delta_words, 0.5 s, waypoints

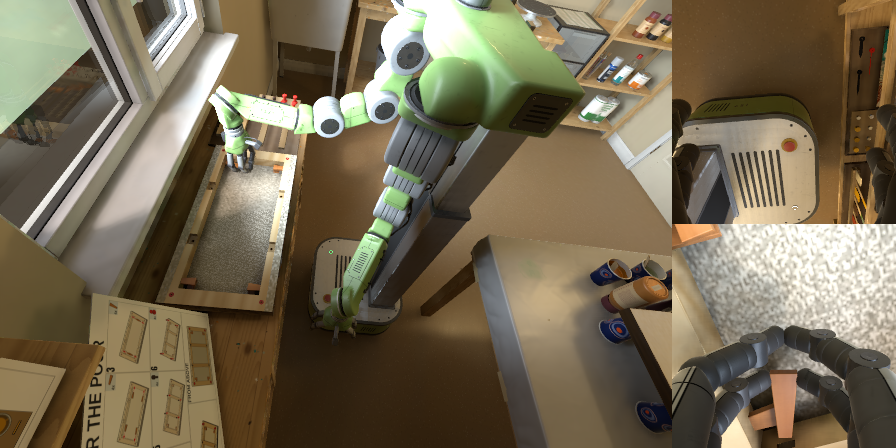R -212 820 781, 12 99 -4, -33 0 -94, 0, tips 18 -6 146, 18 7 146, -18 16 147, -18 -17 147. L 143 1064 298, 0 100 0, -99 0 16, 126, tips 18 74 147, 18 -74 147, -18 -74 147, -18 74 147. Base. Camera 1636, 12 82 56, 99 -14 0

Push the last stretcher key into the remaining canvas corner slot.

R left 12 away 4 tipleft 1t500503499i500497498m500494498r500505498 L tipaway 0 B500500500
